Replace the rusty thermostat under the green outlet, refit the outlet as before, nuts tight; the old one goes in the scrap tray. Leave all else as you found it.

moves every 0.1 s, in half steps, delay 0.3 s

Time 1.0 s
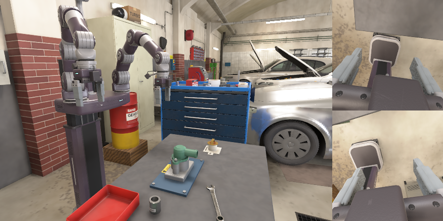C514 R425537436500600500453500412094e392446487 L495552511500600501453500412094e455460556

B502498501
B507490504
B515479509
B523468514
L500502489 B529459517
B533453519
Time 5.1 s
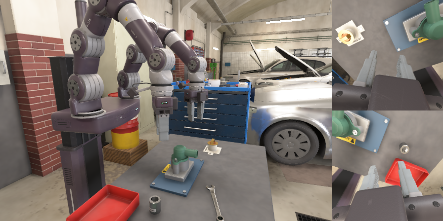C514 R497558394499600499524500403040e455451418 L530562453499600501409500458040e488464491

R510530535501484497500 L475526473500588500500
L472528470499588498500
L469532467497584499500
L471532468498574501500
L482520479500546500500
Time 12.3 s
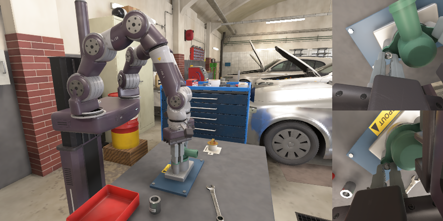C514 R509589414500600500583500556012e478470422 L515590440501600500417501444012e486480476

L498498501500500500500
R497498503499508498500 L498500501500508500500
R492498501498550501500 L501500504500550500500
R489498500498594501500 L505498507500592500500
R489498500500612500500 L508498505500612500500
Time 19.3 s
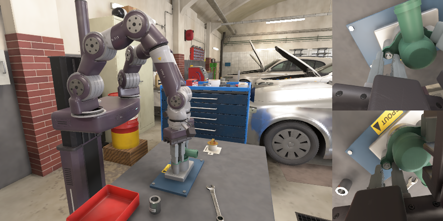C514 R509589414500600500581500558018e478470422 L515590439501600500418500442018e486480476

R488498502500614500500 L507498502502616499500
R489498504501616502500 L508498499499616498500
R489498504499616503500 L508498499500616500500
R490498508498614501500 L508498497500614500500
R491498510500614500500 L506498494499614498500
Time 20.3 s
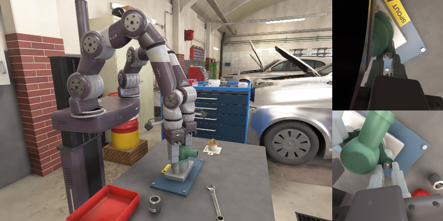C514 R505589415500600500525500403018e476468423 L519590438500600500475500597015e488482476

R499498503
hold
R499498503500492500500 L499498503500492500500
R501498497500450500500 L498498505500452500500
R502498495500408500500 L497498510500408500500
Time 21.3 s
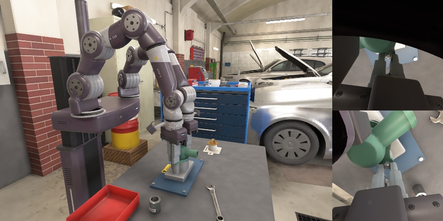C514 R506589414500600500579500438012e477469422 L518590439500600500422500562012e488481476

R510498503499386498500 L490498502500386500500
R508498505499394498500 L491498499498396501500
R506498506500412500500 L493498498498414501500
R504498505500450500500 L496498499498450501500
R501498504500484500510 L498498501498484501510
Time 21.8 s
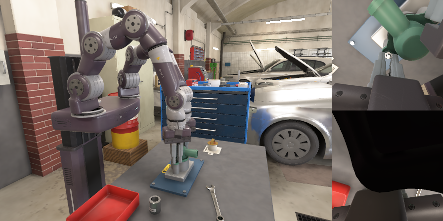C514 R509589413500600500595500530012e477470422 L516590440500600501405500470012e487480476

R499498503500498500506 L499498503500498500506
R499498503500508500500 L498498501499508498500
R494498502500550500500 L503498503500548500500
R489498500499594498500 L506498504500592500500
R487498498499612498500 L508498504500612500500
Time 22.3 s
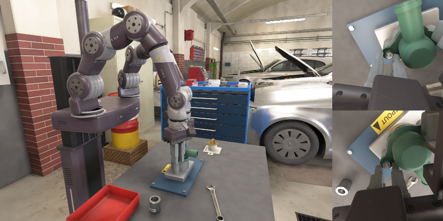C514 R509589414500600500581500558018e478470422 L515590440500600500418500442018e486480476

R487498500500616500500 L508498504500616500500
R489498504501616502500 L509498501500616500500
R491498505498616501500 L508500499500616500500
R492498507498616501500 L507500495499616498500
R491498510500614500500 L504498494499614498500
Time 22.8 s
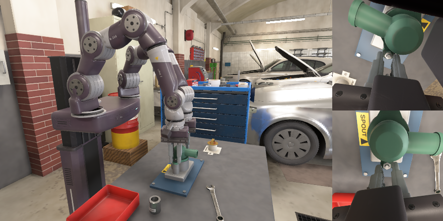C514 R507589413501600500596500472018e477469422 L517589440500600500404500528018e487480477

R493498511500604500500 L502498495500606500500
R495498510500588500482 L501498496500588500482
R496498506500552500500 L501498497500550500500
L500498500500518500500
hold
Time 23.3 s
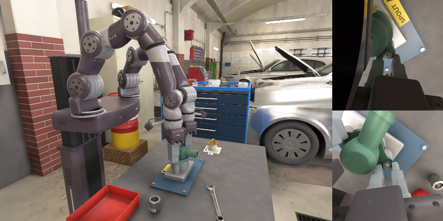C514 R505589415500600499525499403018e476468423 L519590438500600500476500597018e488482476

R498498501501492502500 L499498503497490499500
R499498498500452500500 L498498505499450498500
R502498495500408500500 L495498510500406500500
R504498494500388500500 L493498509500388500500
R506498494500384500500 L493498509500384500500
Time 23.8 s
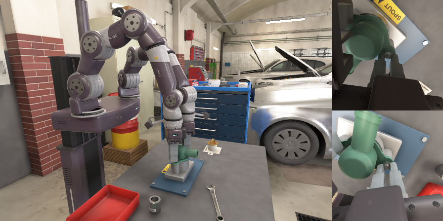C514 R505589415500600500518500402012e476468423 L519590438500600500483500598012e488482476

R507498495499384498500 L490498508498384501500
R508498497499384498500 L489498504498384501500
R509498501499384498500 L488498502500386500500
R510498503500386500500 L489498500500386500500
R508498504502398499500 L491498499498396501500
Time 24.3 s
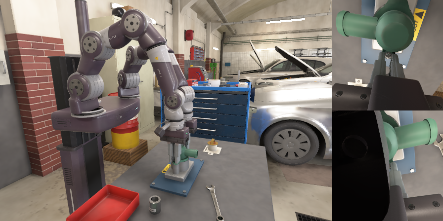C514 R507589413500600500594500467012e476469422 L517590440500600499406501533012e487480477

R506498506501414497500 L493498498498414501500
R504498505499448498500 L496498499500448500500
R501498504500482500500
hold
hold
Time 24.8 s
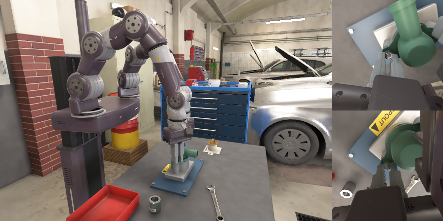C514 R509588414500600500583500556012e477470422 L515590440501600500417501444012e486480476

R501498502499502498510 L501498502500500500510
R501498502499502498506 L501498502500500500506
hold
R497498503500500500500
R496498501500508500500 L496498501500508500500
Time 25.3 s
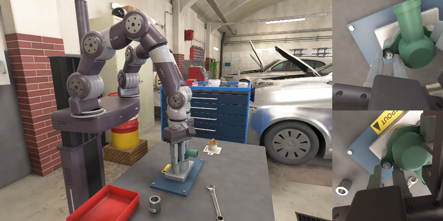C514 R509588414500600500581500559022e477470422 L515590440500600500419501441022e486480476

R494498500500550500500 L499498504500548500500
R491498499500592500500 L506498506500592500500
R489498500500612500500 L508498505500612500500
R490498502500616500500e503494497 L509498501500616500500e504504501
R489498504498616501500 L508498499500616500500
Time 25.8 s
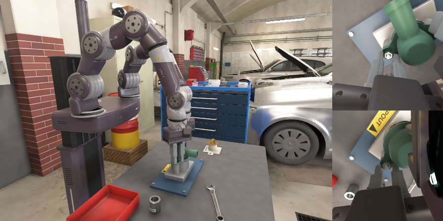C514 R509588413500600500593500536018e477470422 L515589440500600500407501464018e486480476

R489498506498616501500 L508500499500616500500
R490500508500616500500 L508500497499616498500
R491498510500612500500 L506498494499614498500
R493498509500602500500 L502498493500604500500
R495498508500588500482 L501498496500588500482
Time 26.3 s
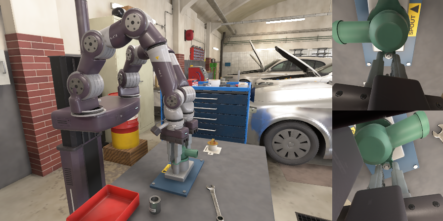C514 R506588414501600499575499433018e477468422 L518590439500600500426500567018e488481476

R496498506501554502500 L499498498500552500500
hold
R499498503
R498498501500492500500 L499498503497492499500
R499498498500450500500 L498498505497450499500
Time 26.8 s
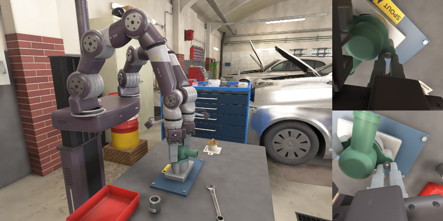C514 R505588416500600500510500401012e476468423 L519590438499600500490500600012e488482476

R502498495500406500500 L495498510500406500500
R504498494502390499500 L493498509500390500500
R506498494501386497500 L493498509500386500500
R507498495499384498500 L490498508498384501500
R508498499499384498500 L489498504498384501500
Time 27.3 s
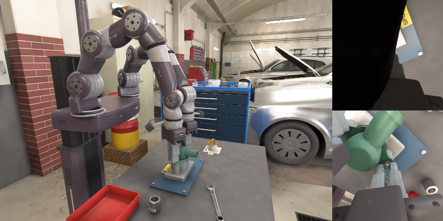C514 R506588414500600500555500416012e477468422 L519590439500600500446500584012e488481476

R509498501499384498500 L488498502501384502500
R510498503499386498500 L489498500499386503500
R508498505499396498500 L491498499498396501500
R506498506501414497500 L493498498498414501500
R504498505502448499500 L496498499498448501500
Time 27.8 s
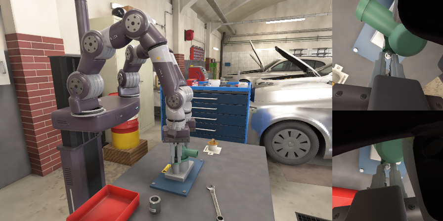C514 R508588413500600500599500510012e477469422 L516590440501600500400501490012e487480477

R501498504500482500510 L498498501500482500510
R501498502499498498506 L499498503500498500506
L498498501
hold
R496498501500508500500 L499498503500508500500
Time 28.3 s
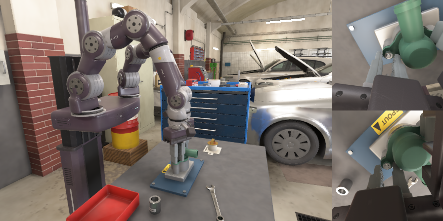C514 R509588414500600500581500559020e478470422 L515589440500600501419501441022e486480476

R494498500500550500500 L501498504500548500500
R491498499500594500500 L506498506500592500500
R489498500500612500500 L508498505500614500500
R488498502500614500500 L510498503500616500500
R489498504498616501500 L508498499500616500500
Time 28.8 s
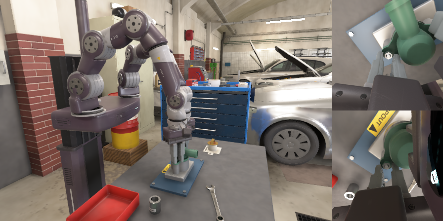C514 R509588413500600500593500536018e478469422 L516589440500600500407500464018e486480476

R489498506499616503500 L508498497500616500500
R490498508500616500500 L507498495499616498500
R491498510500614500500 L505498496499614498500
R493498509500604500500 L502498495500602500500
R495498508500588500482 L501500496500586500482
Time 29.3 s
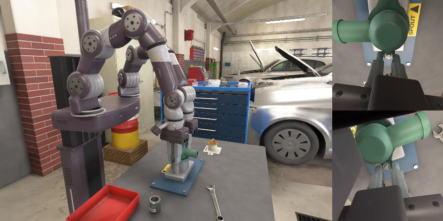C514 R506588414500600500575500434018e477469422 L518589439500600500426500567018e488481476

R498498505500550500500 L499500498500552500500
R499498503500516500500
R499498503
R499498503500492500500 L499498503500492500500
R499498498500452500500 L498498505500452500500
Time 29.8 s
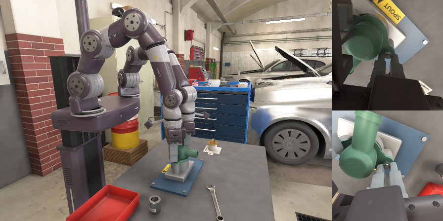C514 R505588415500600500511500401012e476468423 L519589438500600500490500600012e488482476

R502498495500408500500 L495498510497408499500
R504498494500388500500 L493498511500386500500
R507498495500384500500 L493498509500384500500
R508498497500384500500 L490498508500386500500
R508498499499386498500 L489498504498384501500
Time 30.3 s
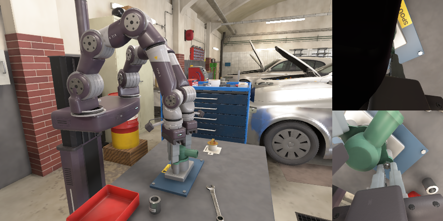C514 R506588414500600500554500416012e476468422 L519589439500600499446501584012e488481476

R509498501499386498500 L488498502498384501500
R510498503502386499500 L489498500499386503500
R508498505502396499500 L491498499499398503500
R506498506501412497500 L493498498498414501500
R504498505499448498500 L496498499498448501500
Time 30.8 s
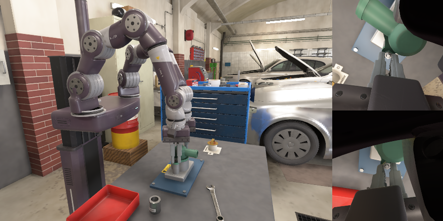C514 R508588413500600500599500510012e477469422 L516589440501600500401501490012e487480477

R501498504499482498510 L498498501498482501510
R499498503500498500506 L499498503500498500506
hold
L498498501
R499498503499510498500 L498498501500508500500
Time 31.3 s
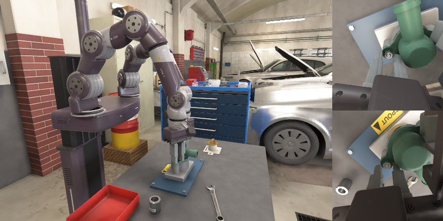C514 R509588414500600500580500559020e477470422 L515589440500600500419500442022e486480476

R496498499499550498500 L501498504500548500500
R491498499500592500500 L506498506500592500500
R487498500500612500500 L508498505500612500500
R487498500500616500500 L510498503500616500500
R488498502500616500500 L508500499500616500500
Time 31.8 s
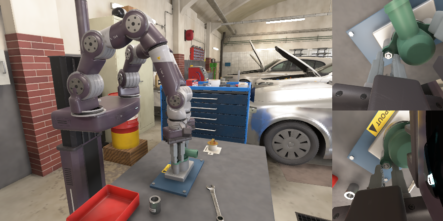C514 R509588413500600500593500536018e477469422 L515589440500600500407500464018e486480476

R489498506498614501500 L508500497500616500500
R491498510499614503500 L507498495499616498500
R493498509500614500500 L507496495497614499500
R493498509500606500500 L502498495500604500500
R495498510500588500482 L501500496500586500482
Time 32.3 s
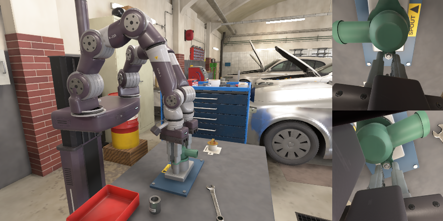C514 R506588414500600499575499434018e476468422 L518589439500600500425500566018e488481476

R498498507500552500500 L499498498500552500500
R499498503500518500500 L500496500499518498500
R499498503
R498498501500492500500 L499496503498492501500
R499498498500450500500 L498496505498450501500
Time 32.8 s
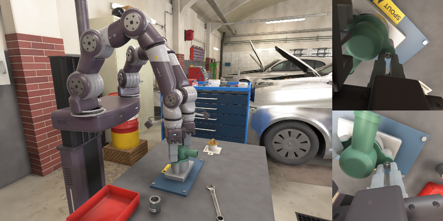C514 R505588415500600500510500401012e476468423 L519589438500600500490500599012e488482476

R502498495500406500500 L495496510500406500500
R504498494500388500500 L493496511500388500500
R507498495499386498500 L493496509500384500500
R508498497499384498500 L490496508500384500500
R510498498500384500500 L489496504500386500500
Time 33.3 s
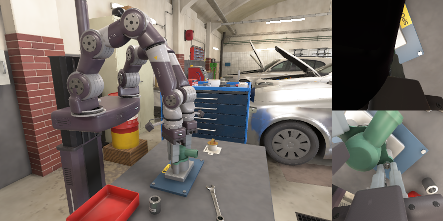C514 R506588414500600500554500416012e476468423 L519589439500600500446500584012e488481476

R509498501502384499500 L488496502498386501500
R510498503501386497500 L489496500498386501500
R508498505501396497500 L491496499498394501500
R506498506501414497500 L493496498498412501500
R504498505499450498500 L496496499498450501500
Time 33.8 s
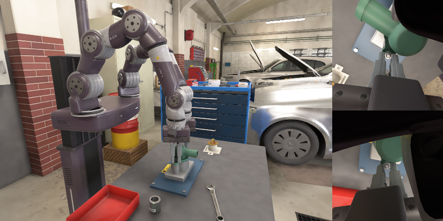C514 R508588413499600500599501510012e477469422 L516589440501600500400501491012e487480477

R501498504499482498500 L498498501498482501500
hold
hold
R499498503500500500510 L501498502500502500510
R499498503500500500506 L501498502500500500506
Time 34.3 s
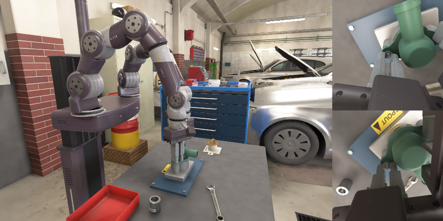C514 R509588414500600500581500559012e477470422 L515589439500600500419500441012e486480476

hold
L496498501
hold
hold
R499500503500508500500 L499498503500510500500
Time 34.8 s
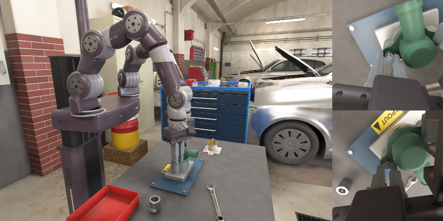C514 R509588414500600500581500559012e477470422 L515589439500600500419500441018e486480476

R496498499500550500500 L504498505500550500500
R491498499500594500500 L506498506500592500500
R487498500500612500500 L508498504499612498500
R487498500500614500500 L509498501499616498500
R489498504498614501500 L509498501500614500500
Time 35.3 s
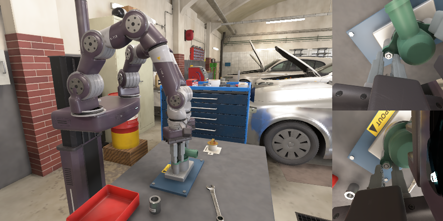C514 R509588413500600500593500536018e477470422 L516589440500600500407500464018e486480476

R489498506498616501500 L508498499500616500500
R490498508500616500500 L508500497500616500500
R491498510500614500500 L504498494499614498500
R493498509500604500500 L502498493499604498500
R495498508500588500482 L501498496500588500482
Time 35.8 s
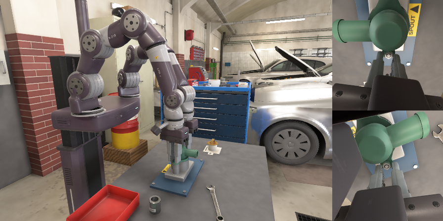C514 R506588414501600500575499434018e476469422 L518589439500600500425500567018e488481477

R498498507500552500500 L499498498500552500500
R499498504500518500500 L500498500
hold
R501498502500492500500 L499498503500492500500
R501498497500450500500 L498498505500452500500
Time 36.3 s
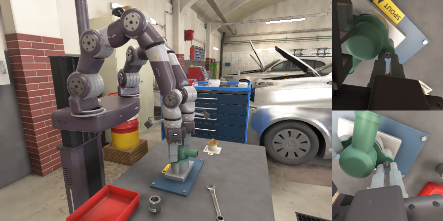C514 R505588415500600500510500401012e475468423 L519589438500600500490500600012e488482476

R502498495500406500500 L497498510500406500500
R504498494500388500500 L493498511500388500500
R507498495500384500500 L493498509500384500500
R508498497500386500500 L490498508500384500500
R510498498499386498500 L489498506500384500500
